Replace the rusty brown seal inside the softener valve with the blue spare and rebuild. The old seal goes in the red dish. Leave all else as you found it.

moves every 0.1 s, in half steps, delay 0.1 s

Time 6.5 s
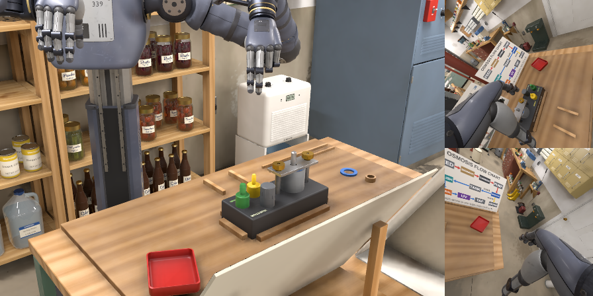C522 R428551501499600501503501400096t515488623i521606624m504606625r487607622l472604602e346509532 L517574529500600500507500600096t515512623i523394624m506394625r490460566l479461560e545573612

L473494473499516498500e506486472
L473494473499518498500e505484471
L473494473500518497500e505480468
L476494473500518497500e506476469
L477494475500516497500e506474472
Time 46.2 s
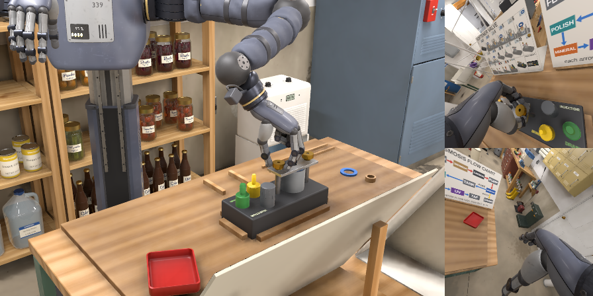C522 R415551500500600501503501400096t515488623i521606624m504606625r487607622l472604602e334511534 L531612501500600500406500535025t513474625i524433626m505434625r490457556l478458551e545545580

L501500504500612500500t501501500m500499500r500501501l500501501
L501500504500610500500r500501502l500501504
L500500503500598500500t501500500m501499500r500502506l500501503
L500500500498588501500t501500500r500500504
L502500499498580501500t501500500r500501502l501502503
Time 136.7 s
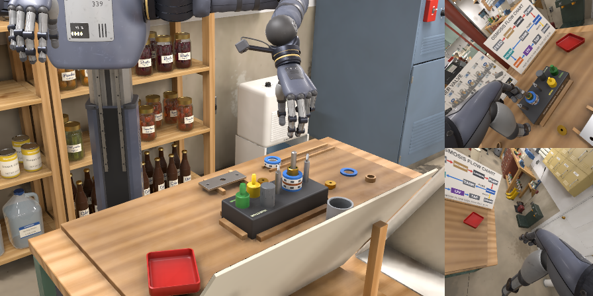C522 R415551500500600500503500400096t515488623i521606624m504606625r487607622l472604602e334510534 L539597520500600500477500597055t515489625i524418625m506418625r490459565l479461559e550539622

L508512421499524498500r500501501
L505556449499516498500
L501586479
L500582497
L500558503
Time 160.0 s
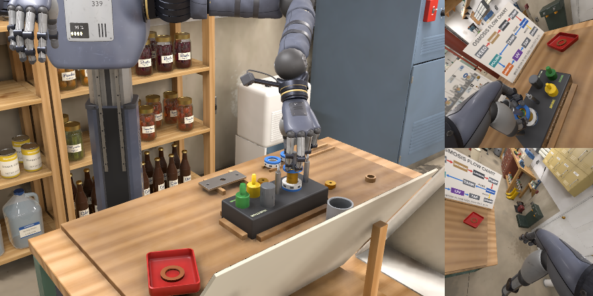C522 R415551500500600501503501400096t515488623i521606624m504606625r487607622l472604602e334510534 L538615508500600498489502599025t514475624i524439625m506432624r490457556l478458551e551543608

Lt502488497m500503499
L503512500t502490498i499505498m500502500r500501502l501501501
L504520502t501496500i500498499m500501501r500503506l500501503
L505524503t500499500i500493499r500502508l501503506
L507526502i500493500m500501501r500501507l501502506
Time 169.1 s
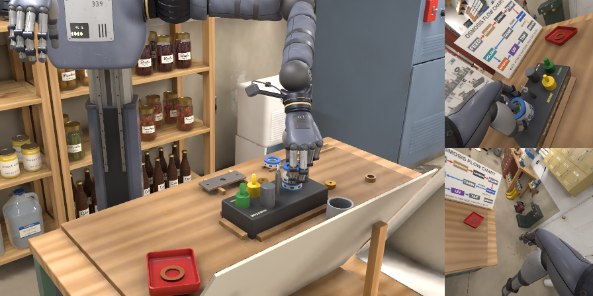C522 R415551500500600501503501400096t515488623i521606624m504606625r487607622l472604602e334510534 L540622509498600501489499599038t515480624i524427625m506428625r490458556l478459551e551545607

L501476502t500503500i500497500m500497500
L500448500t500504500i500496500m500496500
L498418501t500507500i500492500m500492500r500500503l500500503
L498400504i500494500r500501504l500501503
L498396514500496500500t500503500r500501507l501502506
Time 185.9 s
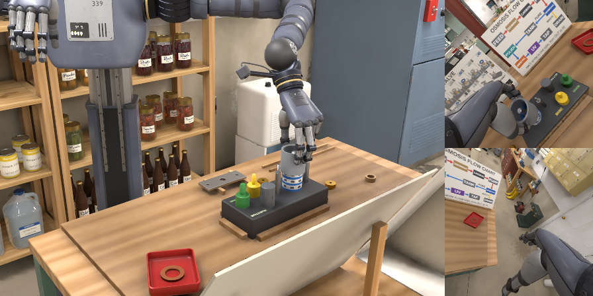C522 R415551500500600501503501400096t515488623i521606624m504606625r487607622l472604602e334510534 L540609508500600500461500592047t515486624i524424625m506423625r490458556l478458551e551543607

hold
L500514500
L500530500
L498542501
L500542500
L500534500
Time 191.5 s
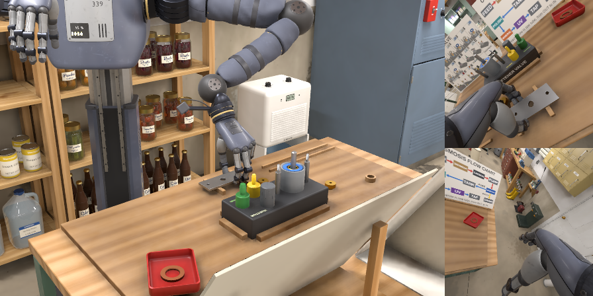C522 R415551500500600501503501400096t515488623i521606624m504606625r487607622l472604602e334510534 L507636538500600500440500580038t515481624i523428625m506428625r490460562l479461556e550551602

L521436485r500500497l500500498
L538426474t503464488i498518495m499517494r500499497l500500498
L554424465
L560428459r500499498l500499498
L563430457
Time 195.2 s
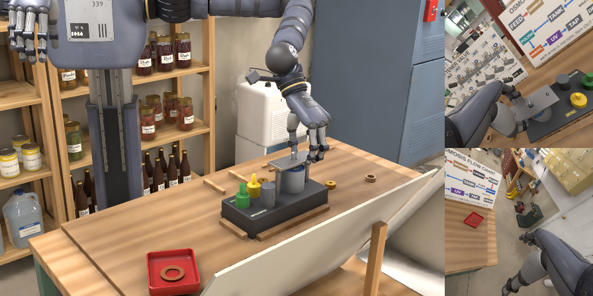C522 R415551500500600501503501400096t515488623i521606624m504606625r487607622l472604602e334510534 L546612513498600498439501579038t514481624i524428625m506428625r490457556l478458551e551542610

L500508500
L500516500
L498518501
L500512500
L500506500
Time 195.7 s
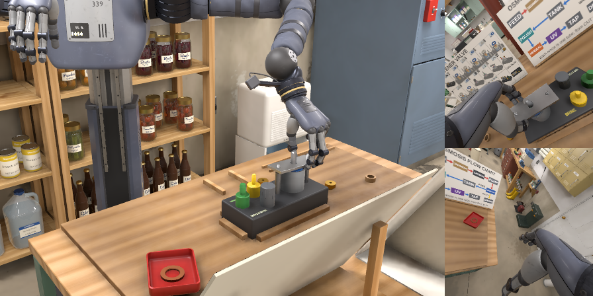C522 R415551500500600501503501400096t515488623i521606624m504606625r487607622l472604602e334510534 L546615513498600497439501579038t514481624i524428625m506428625r490457556l478458551e551543609

hold
hold
hold
L500504500502500499500t505464488m500518493
L497504500505500496500
L497504500505500496500
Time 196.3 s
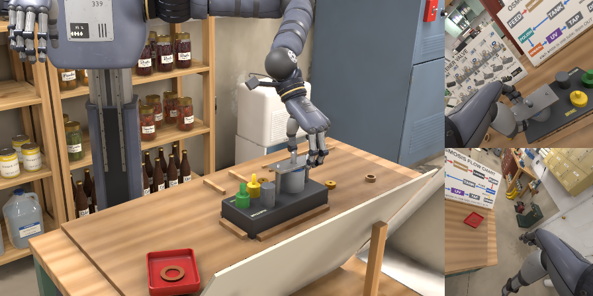C522 R415551500500600501504501400096t515488623i521606624m504606625r487607622l472604602e334510534 L546615513499600498439501579038t514481624i524428625m507428625r490457556l478458551e551543608

L499504498505500496500
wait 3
Lt502481496i499509498m499509497
Lt500499500i500500501m500501500
L497502500t500501500i500498500m500499500
Lt500502500i500497500m500497500
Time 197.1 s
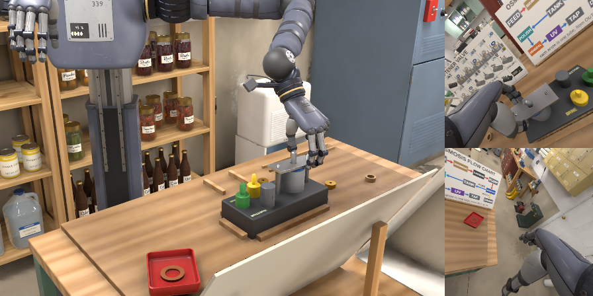C522 R415551500500600501503501400096t515488623i521606624m504606625r487607622l472604602e334510534 L546615513501600500439500579040t514483625i524427626m507427626r490457556l478458551e551544607

L499500498t500503500i500497500m500497500
L500498500t501507500i500493500m500493500r500501502l500501501
Lt501505500i500495500r501503503l501502503
Lt501502500m500496500r500502506l501502505
L500498500t500499500r500501504
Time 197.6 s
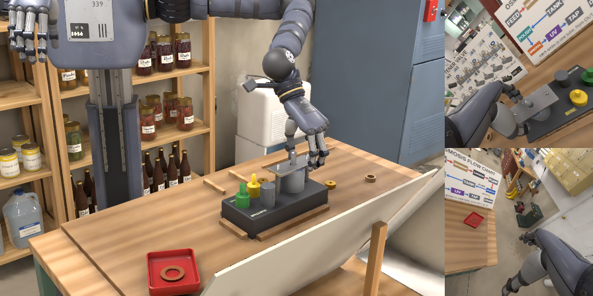C522 R415551500500600501503501400096t515488623i521606624m504606625r487607622l472604602e334510534 L545615513501600501439500579054t515489625i524420626m507420626r490459558l478460553e551544607

hold
L500496500t500499500r500500502l500500502
L500478500t500499500r500500502
L500456500r500500502l500500502
L504434505500494500500r500500502
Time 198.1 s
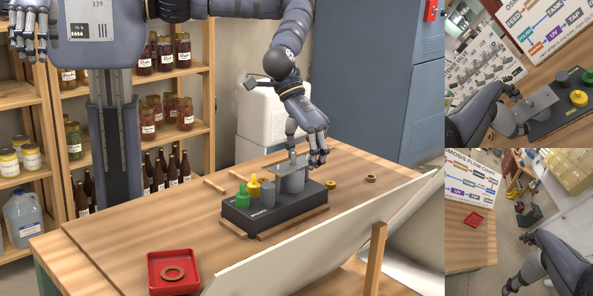C522 R415551500500600501503501400096t515488623i521606624m504606625r487607622l472604602e334510534 L546612512501600500439500579053t515487625i524420626m507419626r490460563l478461557e551543608

L509428511500482500500r500500502l500500502
L522460521500460500500r500500502
L534506529500438500500l501500501
L539532533500428500500
L542540533500428500500
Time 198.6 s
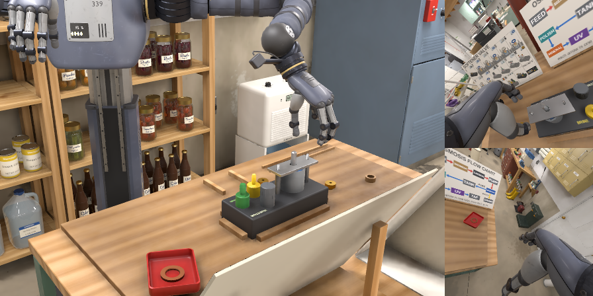C522 R415551500500600501503501400096t515488623i521606624m504606625r487607622l472604602e334510534 L551603518501600500416500554053t515487625i524420626m507419626r490460566l479461559e551543608

L542542536500428500500
L540542537500428500500
L539552535500428500500e498512466
L539564533500430500500
L534576526500442500500
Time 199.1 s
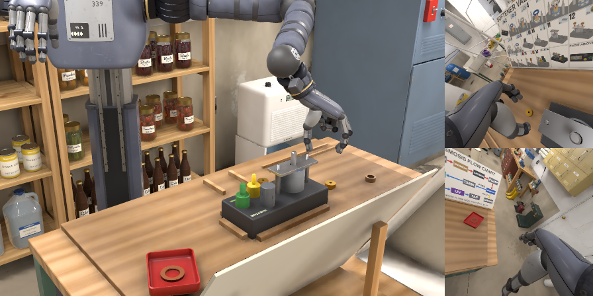C522 R415550500500600500504500400096t515488623i521606624m504606625r487607622l472604602e334510534 L562616527500600500401500490053t515487625i524420626m507419626r490460566l479461560e550546600

L523586522500456500500
L513572513500474500500
L505552506500488500500
L501526502
L498508501
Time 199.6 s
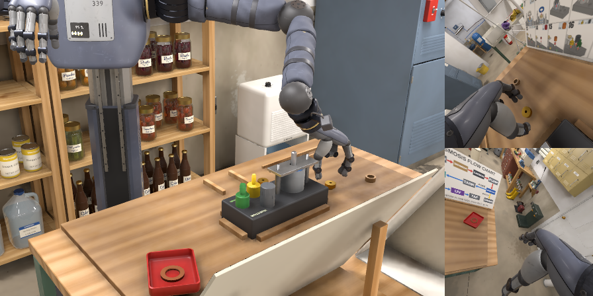C522 R415551500500600501503501400096t515488623i521606624m504606625r487607622l472604602e334510534 L567634531500600500408499461053t515487625i524420626m507419626r490460566l479461560e548552594

hold
hold
L500510500t500496500i500505500m500505500
L502520499t500495500m500506500
L500524500t500495500i500505500m500506500
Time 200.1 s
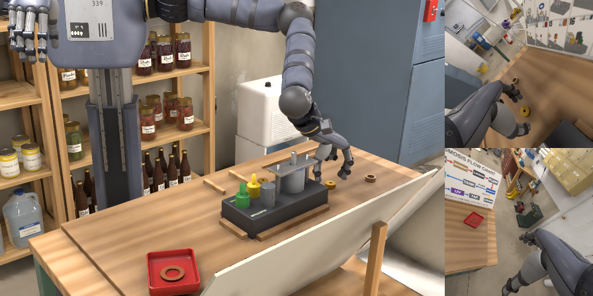C522 R415551500500600501503501400096t515488623i521606624m504606625r487607622l472604602e334510534 L567636531500600500408500462048t515485625i524422626m507422626r490460566l479461560e548553594

L501520502t500496500i500506500m500506500
L501512502t500496500i500506500m500506500
L500504500t500496500i500506500m500506500
Lt500495500i500507500m500506500
Lt500495500i500507500m500506500
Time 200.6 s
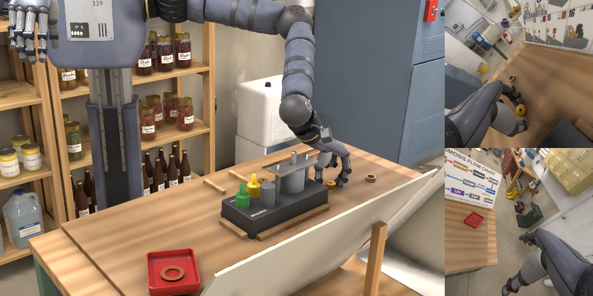C522 R415551500500600501503501400096t515488623i521606624m504606625r487607622l472604602e334510534 L567639531500600500408500462033t515479625i524431626m507431626r490460566l479461560e548554593

Lt500495500i500507500m500506500
Lt500495500i500507500m500506500
Lt500494500i500507500m500506500
Lt500499499i499502499m500504499
Lt501492498i499504498
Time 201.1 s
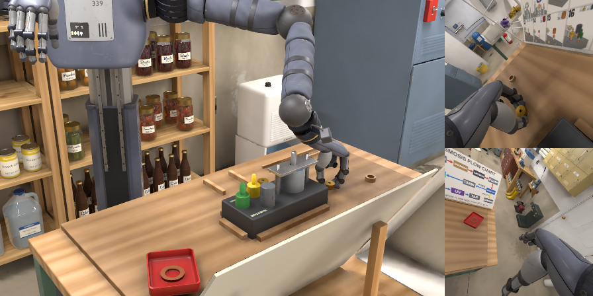C522 R415551500500600501503501400096t515488623i521606624m504606625r487607622l472604602e334510534 L567639531500600500408500462020t515474625i525440626m507439626r490460566l479461560e548554593

Lt501485496i498506497m499505497r500500497l500500498
Lt502479494i498509497m499507496
Lt502481495m499508496r500500497l501500497
Li499510497r500500497
Ll501499498
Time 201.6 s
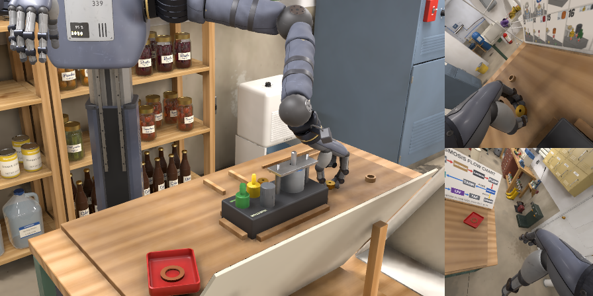C522 R415551500500600501503501400096t515488623i521606624m504606625r487607622l472604602e334510534 L567639531500600500408500462018t515472624i524440626m506439625r490460563l479461557e548554593

L500484500t501482495r500500497l500500498
L499462498
L489438493502484499500r500500497l500500498
L476422483502462499500e496488473
L466418471500444500500t502482495r500499498l500499498
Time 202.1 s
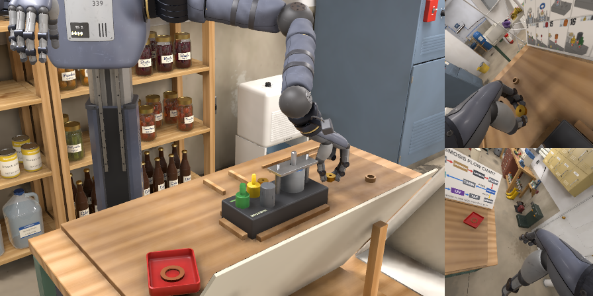C522 R415551500499600501503501400096t515488623i521606624m504606625r487607622l472604602e334510534 L565630530500600500411500454017t514472624i525441626m506439625r490460559l479460554e548551592

L461422465500434500500
L460430466501432502500
L462438469501436502500r499499499l500499499e477486436
L463442470500438500500e477454436
Re500500500 L463438470502436499500e473430435
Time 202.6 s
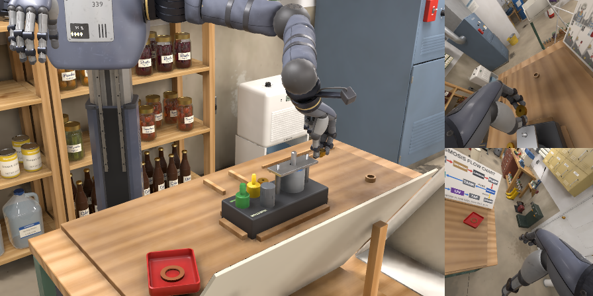C522 R415551500499600501503501400096t515488623i521606624m504606625r487607622l472604602e334510534 L555611522500600500451500413017t514472624i525441626m506439625r490459557l478459552e543547576

Re500500500 L467442472502440499500r500499499l500499499e472432443
L478470479500460500500e477456462
L487500490498482501500e489484483
L489516496500492503500e486474480
L493516498501494502500e477452472
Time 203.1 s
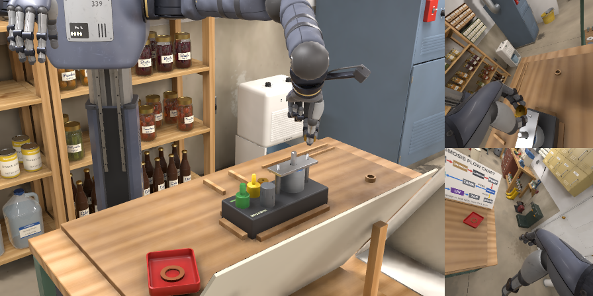C522 R415551500500600501503501400096t515488623i521606624m504606625r487607622l472604602e334510534 L549603516500600500486500401017t514472624i525441626m506439625r490458556l478458551e537536566

L500504497499492498500e480452478
L503498500e491478489
Le499494498
hold
hold
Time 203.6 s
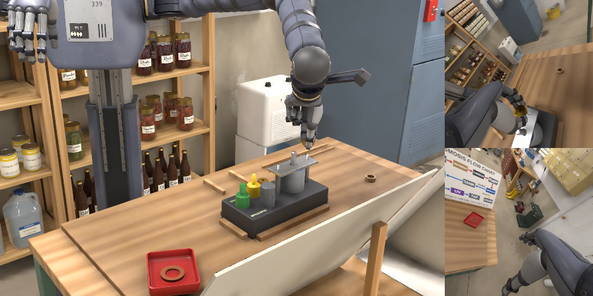C522 R415551500500600501503501400096t515488623i521606624m504606625r487607622l472604602e334510534 L549604516500600500490500400017t514472624i525441626m506439625r490458556l478458551e535530563

hold
L498514501
L498528501
L498528501t503482495i497510497r500499500
L500520500
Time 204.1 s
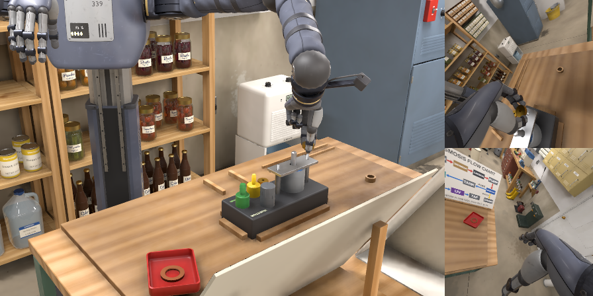C522 R415551500500600501503501400096t515488623i521606624m504606625r487607622l472604602e334510534 L549608516500600500490500400017t514472624i525441626m506439625r490458556l478458551e534532562

L500516500
L500514500
hold
hold
L500502500
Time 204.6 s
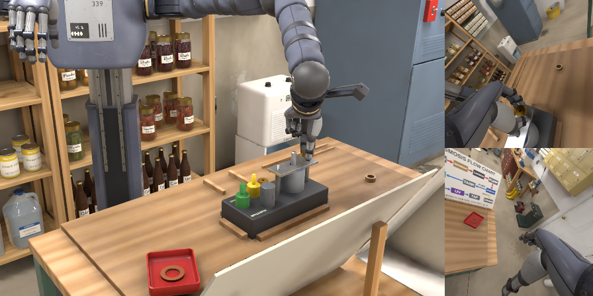C522 R415551500500600501503501400096t515488623i521606624m504606625r487607622l472604602e334510534 L549612516500600500490500400018t515473624i523440626m506440625r490457556l478458551e534533562

hold
L500502500500502500500
L499500498500514500500t502480494i498511496
L497500497501534502500
L497500497501564502500e514494520
L499500498500590500500e528500541
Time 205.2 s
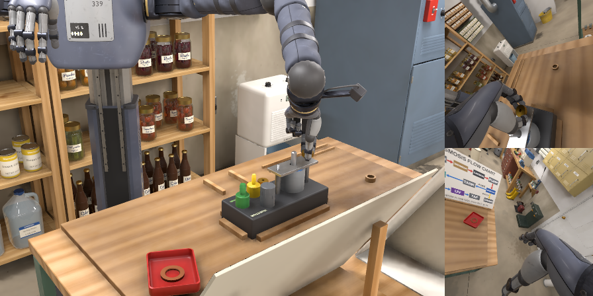C522 R415551500500600501504501400096t515488623i521606624m504606625r487607622l472604602e334510534 L549612516500600500473500404017t516472624i523440626m506439625r490457556l478458551e535532564

L499502498500602500500e534506552
L497502500498606501500e537508562
L497500500498606501500t500481494i498513495e540514575
L497502500500606500500
L497502500500606500500e536526589
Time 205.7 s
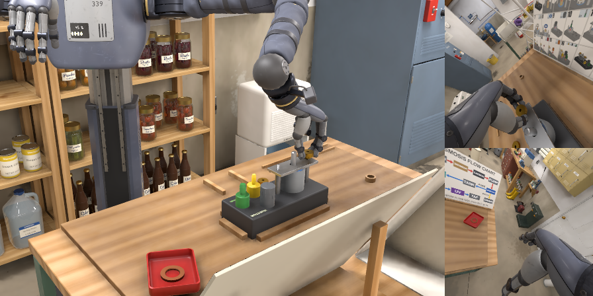C522 R415551500500600501504501400096t515488623i521606624m504606625r487607622l472604602e334510534 L549612516500600500407500464017t516472624i524440626m506440625r490457556l478458551e545535581

L496500501500608500500
L497500503500608500500
L497500503500606500500
L497502503498606501500
L497502503498604501500
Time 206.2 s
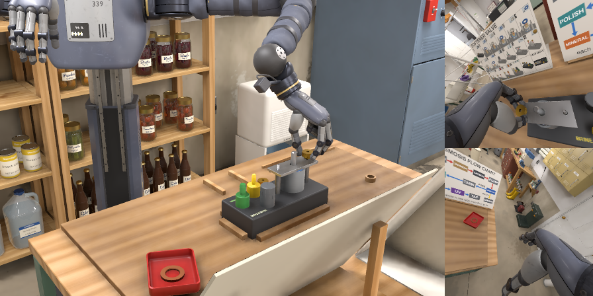C522 R415551500500600501503501400096t515488623i521606624m504606625r487607622l472604602e334510534 L549612515500600501418500557017t515472624i524440626m506439625r490457556l478458551e551542607

L498500504500594500500
L498502504500584500500
L498502504500578500500
L499500506498572501500
L501502504500568503500
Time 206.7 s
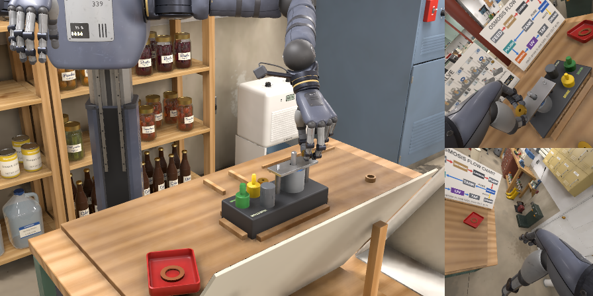C522 R415551500500600501503501400096t515488623i521606624m504606625r487607622l472604602e334510534 L548612515501600501484499599017t515471624i524440626m506439625r490457556l478458551e551544617

L501502504500562500500
L501500504500538500500
L503500503500514500500t501482495m500509497
hold
hold
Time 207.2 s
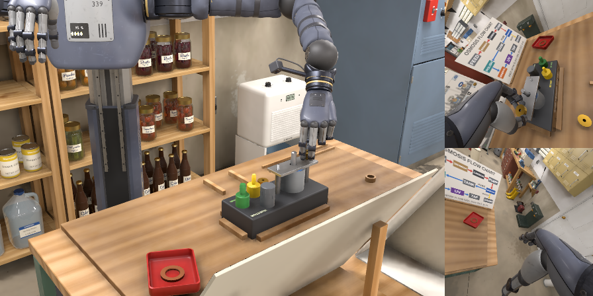C522 R415551500500600501503501400096t515488623i521606624m504606625r487607622l472604602e334510534 L548612515500600500519500598017t515471624i524440626m506439626r490457556l478458551e551543615

L503500503501496502500t500487497i498509497m500507498
L503500503501494502500t500496499i500503499m500502499
L503500503500488500500t500501500i500499500m500499500
L501500504502480499500t500502500i500498500m500498500
L500500503502462499500t500503500i499497500m500497500
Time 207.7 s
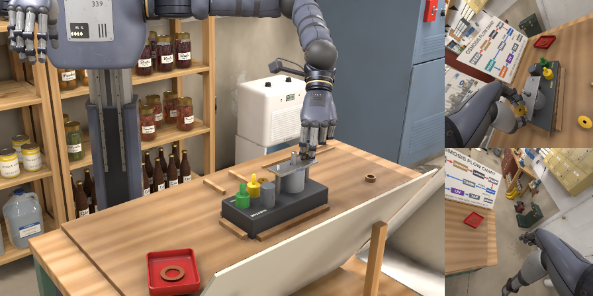C522 R415551500500600501503501400096t515488623i521606624m504606625r487607622l472604602e334510534 L549612516500600500512500599020t514473624i524438626m506437626r490457556l478458551e551543616

L501502502500444500500t500504499i499497499m500497499
L501500502500434500500t500502500
L500500500500428500500i500498500
L499498498500422500500t500499500
L499498498499416498500
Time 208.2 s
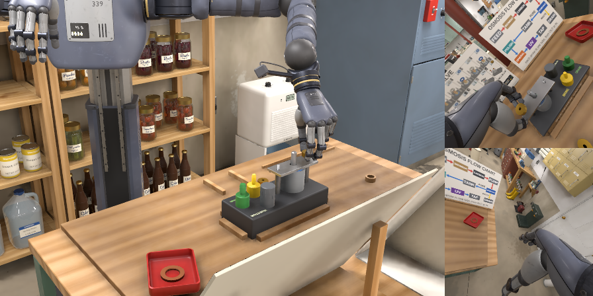C522 R415551500500600501504501400096t515488623i521606624m504606625r487607622l472604602e334510534 L549612516500600501459499591028t514476624i524433626m506433625r490457556l478458551e551543615

L500498497499406498500i500501500
Re500500500 L500500497500398500500i500499500m500499500r500501502l500501501e494484413
L499500498500394500500t501500500r500502506l501502505
L500496497502392499500r500501504l500501503
L499502498503392500500r500503504l501502505
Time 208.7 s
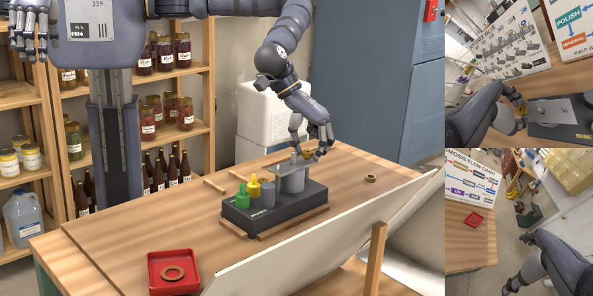C522 R415551500499600501503501400096t515488623i521606624m504606625r487607622l472604602e334510534 L549611516500600499403500524028t515475624i524432626m506432625r490458560l478460554e549539593

L499500498502392499500r500502504l501501504
L498500501500392500500e468498415
L498500501501394502500l500500502
L499500498501394502500r500500502l500500502
L499500498501404502500l500500501e469512448
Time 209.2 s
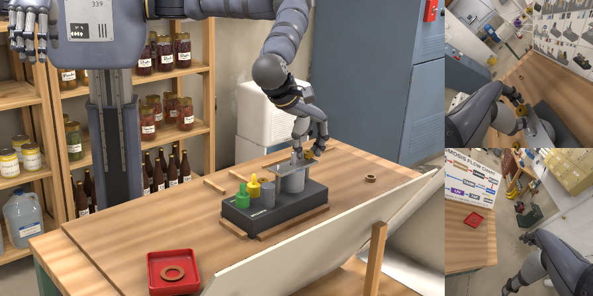C522 R415551500500600501503501400096t515488623i521606624m504606625r487607622l472604602e334510534 L549611516500600500426500433028t515475624i524432626m506432625r490461564l479461559e541540572

L499500498500434500500r500499501
L498500501500464500500
L500500503500476500500
L501498502500478500500
L500500500500478500500
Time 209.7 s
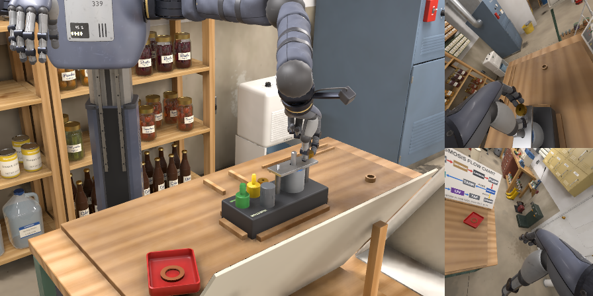C522 R415551500500600501504501400096t515488623i521606624m504606625r487607622l472604602e334510534 L549612516500600500466500406028t515475624i524432626m506432625r490460566l479461559e538542567

L500500500500476500500
L500500500500476500500
Re500500500 L497502500500478500500e488476482
L500500500500480500500e482454478
hold
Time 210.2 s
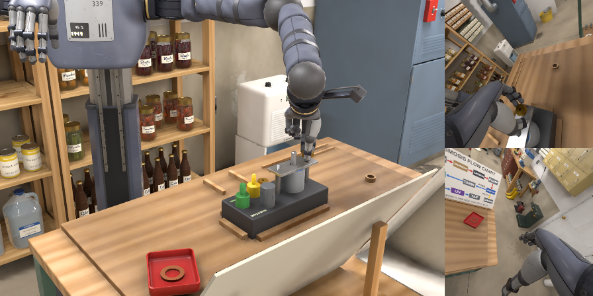C522 R415551500499600501503501400096t515488623i521606624m504606625r487607622l472604602e334510534 L548612515500600500487500401028t515475624i524432626m506432625r490460566l479461559e535538563

hold
hold
hold
L500498500500502500500t500496501i500507500m500505500
L500498500500506500500
